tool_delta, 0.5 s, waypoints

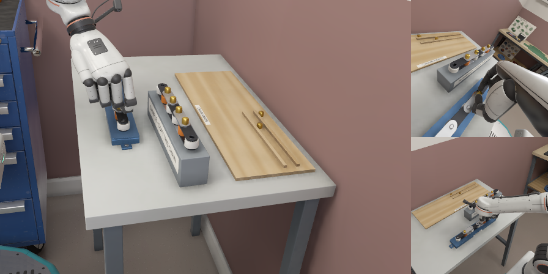R -169 494 941, 13 99 11, 59 1 -81, 2, tips 25 50 154, 26 83 157, 9 64 89, -14 61 79, -31 59 72. Base. Camera 1392, 4 51 86, 100 -8 0

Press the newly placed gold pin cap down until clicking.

R500500499500500500503t500497500i500503500m500499508r500496504l501498505 B500500500
